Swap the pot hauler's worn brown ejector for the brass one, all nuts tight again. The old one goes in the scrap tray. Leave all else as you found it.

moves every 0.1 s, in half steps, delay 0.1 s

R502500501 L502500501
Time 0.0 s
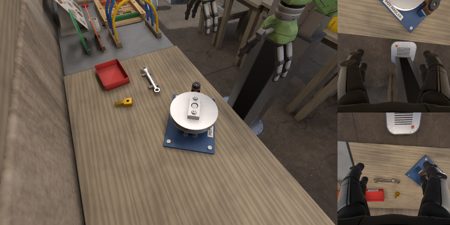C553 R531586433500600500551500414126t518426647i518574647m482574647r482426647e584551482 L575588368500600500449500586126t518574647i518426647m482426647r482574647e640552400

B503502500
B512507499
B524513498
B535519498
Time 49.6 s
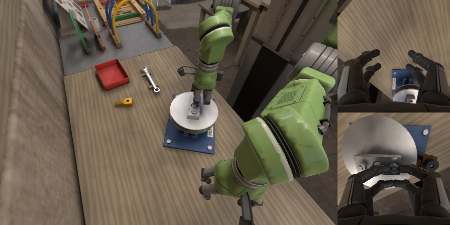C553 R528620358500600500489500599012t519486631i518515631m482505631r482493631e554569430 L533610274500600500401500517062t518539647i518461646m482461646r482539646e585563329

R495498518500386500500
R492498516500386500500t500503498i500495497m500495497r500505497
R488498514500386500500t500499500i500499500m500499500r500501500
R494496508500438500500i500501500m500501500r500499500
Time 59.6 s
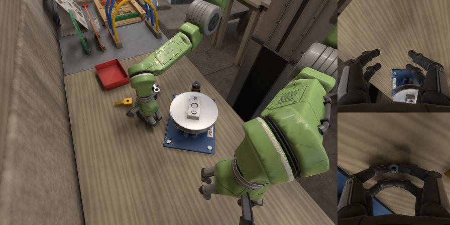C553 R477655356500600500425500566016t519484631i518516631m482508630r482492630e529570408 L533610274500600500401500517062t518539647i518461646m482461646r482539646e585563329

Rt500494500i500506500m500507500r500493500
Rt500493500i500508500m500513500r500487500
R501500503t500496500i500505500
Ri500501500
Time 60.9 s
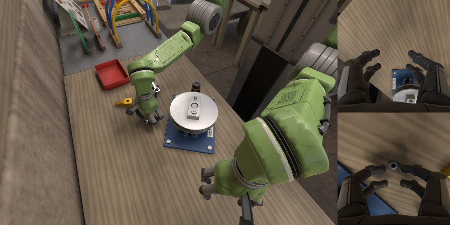C553 R477649356500600500425500566027t519478630i518521631m482521630r482479630e531570409 L533610274500600500401500517062t518539647i518461646m482461646r482539646e585563329

R504424500500512500500t500501500i500499500m500500501r500500501
R513414497500532500500
R521410495501556498500m500501501r500499501
R528410494501580498500
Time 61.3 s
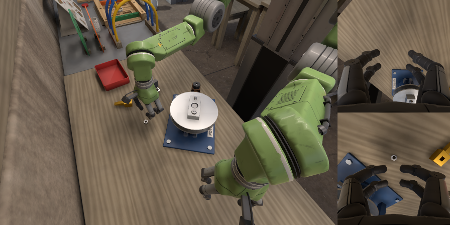C553 R479632355499600500442500582025t519479630i518520631m482520631r482479631e533567411 L533610274500600500401500517062t518539647i518461646m482461646r482539646e585563329

R533416492501598498500
R537436489501606498500
R535458488501608498500
R535476488501608498500
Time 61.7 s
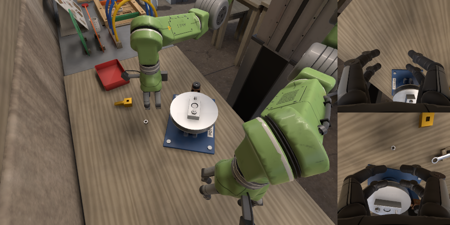C553 R486618353499600500513500599025t519479630i518520631m482520631r482479631e536566411 L533610274500600500401500517062t518539647i518461646m482461646r482539646e585563329

R535484488500606500500
R537488489500606500500
R536488491501606498500
R536488491499606497500
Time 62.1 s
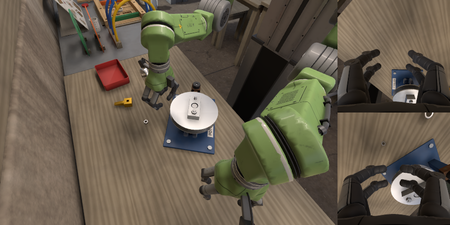C553 R494614350500600500585500553025t519479630i518520631m482520631r482479631e538568411 L533610274500600500401500517062t518539647i518461646m482461646r482539646e585563329

R534488490498606499500
R536490491500606500500
R534490490500606500500
R534492490500606500500
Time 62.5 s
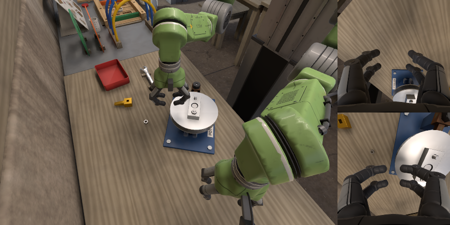C553 R501613347499600500599501487025t519479630i518520631m482520631r482479631e541571411 L533610274500600500401500517062t518539647i518461646m482461646r482539646e585563329

R537496489501608498500
R537498489499606497500
R534498490498606499500
R534498490500606500500
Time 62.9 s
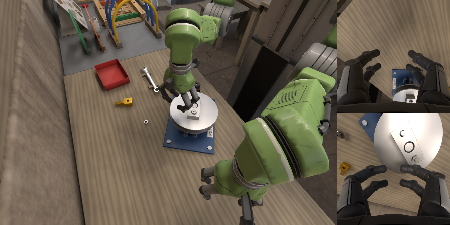C553 R509612344500600500552500415025t519479630i518520631m482520631r482479631e543573410 L533610274500600500401500517062t518539647i518461646m482461646r482539646e585563329

R536500491500606500500
R533500492500598500500
R529502492498590499500
R521504495498564499500
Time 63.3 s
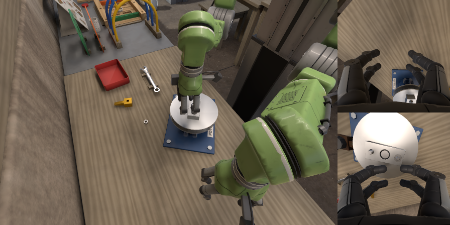C553 R515613342499600500492500400025t519479630i518520631m482520631r482479631e545576409 L533610274500600500401500517062t518539647i518461646m482461646r482539646e585563329

R512504499500538500500
R505502503500518500500
hold
hold
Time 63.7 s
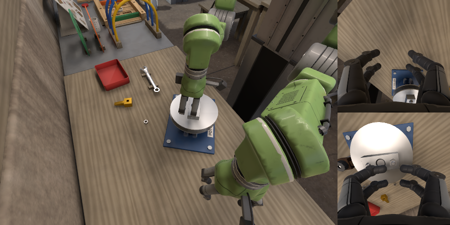C553 R517613342500600500474500403025t519479630i518520631m482520631r482479631e545577409 L533610274500600500401500517062t518539647i518461646m482461646r482539646e585563329

hold
hold
R502508501
R502518501
R501528503
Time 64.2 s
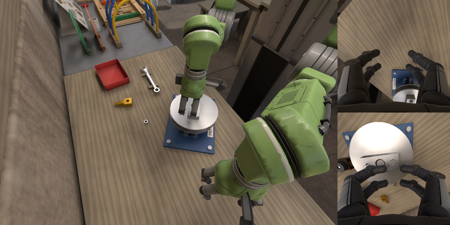C553 R517615342500600500475500403025t519479630i518520631m482520631r482479631e545577409 L533610274500600500401500517062t518539647i518461646m482461646r482539646e585563329

R501530503t500503500i500497500m500497500r500503500
R501524503t500505500i500495500m500495500r500505500
R501514503t500505500i500495500m500495500r500505500
Ri500495500m500495500r500505500
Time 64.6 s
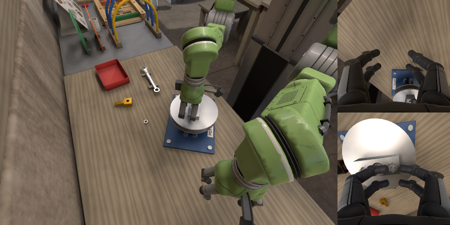C553 R517621342500600500475500403017t519484630i518516631m482516631r482483631e546578410 L533610274500600500401500517062t518539647i518461646m482461646r482539646e585563329

Rt500498500i500495500m500495500r500505500
R501500503i500495500m500495500r500505500
Ri500500499m500494500r500505500
Ri500501499m500494499r500505499
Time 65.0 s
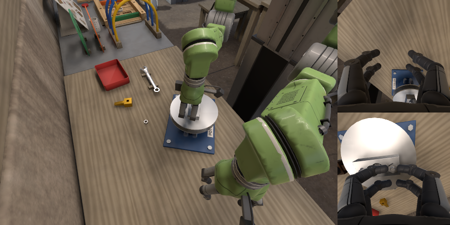C553 R517621342500600500475500403016t519482630i518514631m482510631r482490631e546578410 L533610274500600500401500517062t518539647i518461646m482461646r482539646e585563329

Rm500494499r500505499
Rr500505500
Rt500503499i500497499m500499499r500501499
Rt500506498i500494497m500496497r500504497
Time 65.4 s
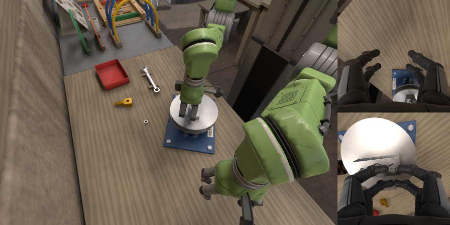C553 R517621342500600500475500403017t519482630i518515630m482506631r482493631e546579411 L533610274500600500401500517062t518539647i518461646m482461646r482539646e585563329

Rt500507498i500491496m500493495r500507495
R502498501500492500500t500505498i500491496
R500498496500454500500t500506498i500490496m500492496r500508496
R501498489500410500500
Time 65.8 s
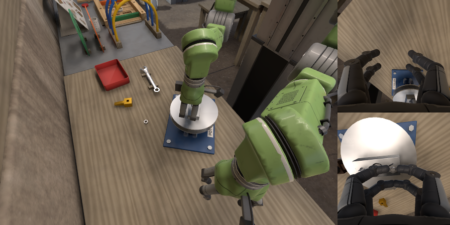C553 R517621341500600500488500401012t519485630i518513630m482505629r482494629e545578410 L533610274500600500401500517062t518539647i518461646m482461646r482539646e585563329

R503498486500388500500
R507498486500386500500t500506497
R511498487500386500500
R512500490500386500500
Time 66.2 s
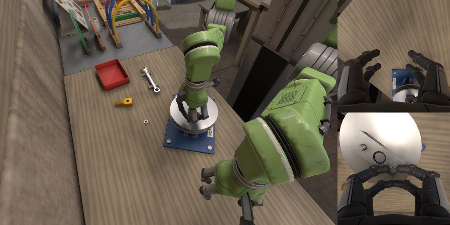C553 R518621337500600500573500432012t519485630i518513631m482505630r482494630e545577408 L533610274500600500401500517062t518539647i518461646m482461646r482539646e585563329

R514500494500384500500
R515498496500384500500
R516498499500384500500
R517500502500386500500
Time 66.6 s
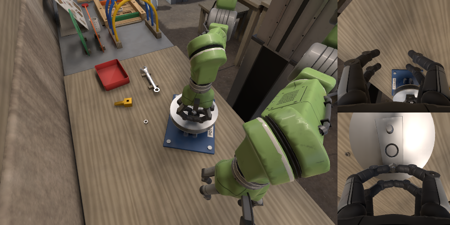C553 R522621336499600501600500510012t519486630i518513631m482505630r482494630e546575407 L533610274500600500401500517062t518539647i518461646m482461646r482539646e585563329

R517500506498386499500
R515498510498384499500
R513498513500384500500
R511500514500384500500t500504498i500492496m500494497r500506497
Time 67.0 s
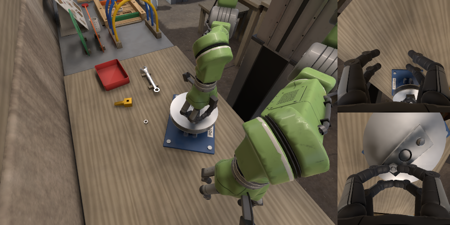C553 R524621338500600500567500574012t519486630i518514631m482505630r482494630e548574410 L533610274500600500401500517062t518539647i518461646m482461646r482539646e585563329

R507500517500384500500t500501500i500497499m500498499r500502499
R504498515500400500500t500499500i500499500m500501500r500499500
R500494504500480500500t500498500i500501500
R497488492500566500500t500498500i500501500m500502500r500498500
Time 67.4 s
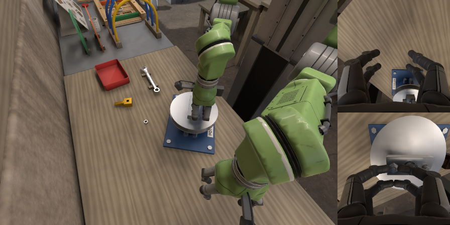C553 R525620340500600500524500597016t519484630i518515632m482507630r482492630e548574412 L533610274500600500401500517062t518539647i518461646m482461646r482539646e585563329

R494486486500608500500t500497500i500502500m500502500r500498500
R491486487500616500500t500495500i500505499m500507500r500493500
R489490490500614500500t500495500i500506499m500512500r500489500
R487494494500614500500t500498500i500503499m500511500r500490500
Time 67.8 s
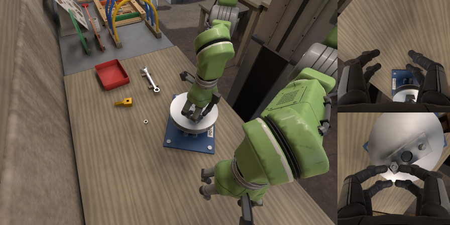C553 R523618337500600500588500547026t519479630i518520631m482515630r482484630e547574408 L533610274500600500401500517062t518539647i518461646m482461646r482539646e585563329

R486498497498612499500
R484498501498612499500
R484500505500612500500
R483498507500614500500
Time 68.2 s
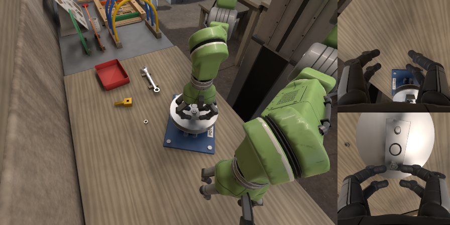C553 R520618336500600500597500476025t519479630i518520631m482520630r482480630e545575407 L533610274500600500401500517062t518539647i518461646m482461646r482539646e585563329

R486500511500614500500
R489500513500614500500
R492504516500612500500
R493510519500612500500t500504500i500497500m500498500r500502500
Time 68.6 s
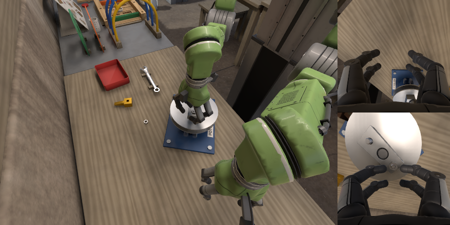C553 R517618339500600500537500407025t519479630i518520631m482520630r482480630e545577408 L533610274500600500401500517062t518539647i518461646m482461646r482539646e585563329

R496512521500616500500t500506500i500495500m500495500r500505500
R499512520500610500500i500495500
R500508513500570500500t500503500i500495500m500495500r500505500
R502502505500526500500t500498500i500495500m500495500r500505500
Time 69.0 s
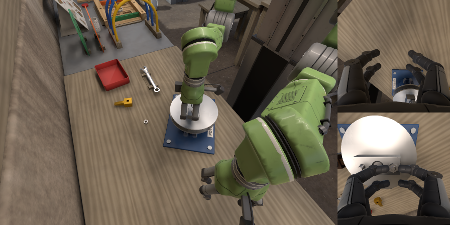C553 R517621342500600500477500403015t519485631i518515631m482515630r482485630e546579410 L533610274500600500401500517062t518539647i518461646m482461646r482539646e585563329

Ri500501500r500505500
Ri500501500m500495501r500505501
Rm500495500r500505500
Rm500495500r500505500
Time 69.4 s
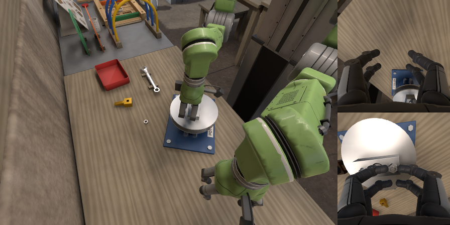C553 R517621342500600500475500403017t519482630i518515631m482509631r482491631e546579410 L533610274500600500401500517062t518539647i518461646m482461646r482539646e585563329

Rm500495500r500505500
Rt500503500i500497499m500498499r500502499
Rt500506498i500493497m500495497r500504497
Rt500506500i500495500m500497500r500503500
R499498502500492500500t500502499i500498499m500497499r500503499
R500498496500452500500t500504498i500494497m500494497r500507497
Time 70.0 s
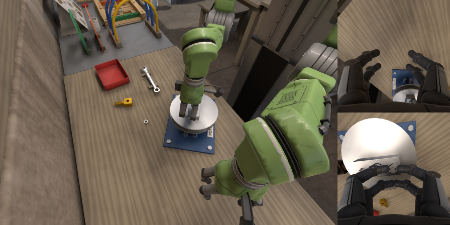C553 R517621342500600500476500403013t519485631i518514631m482506631r482494631e545579410 L533610274500600500401500517062t518539647i518461646m482461646r482539646e585563329

R501500489500410500500t500506496i500491494m500491494r500510494
R503500486500390500500r500509494
R507498486500386500500t499507497i500490495m500490494r500510494
R511498487499386502500
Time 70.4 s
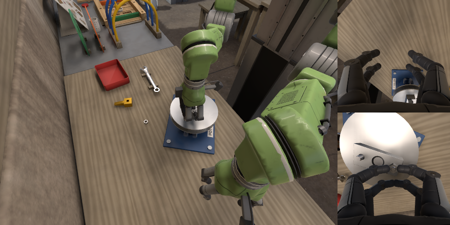C553 R517621339500600501549500413012t519486630i518514630m482506631r482495631e545577408 L533610274500600500401500517062t518539647i518461646m482461646r482539646e585563329

R513498491500386500500
R515498492500386500500t500506497
R516498495498386499500
R518500500498386499500
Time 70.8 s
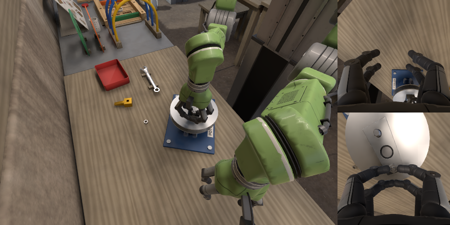C553 R520620337500600500595500468012t518486630i518514630m482506631r482495631e546576407 L533610274500600500401500517062t518539647i518461646m482461646r482539646e585563329

R519500503500384500500
R517498506500386500500
R515498510500386500500
R513500513500386500500
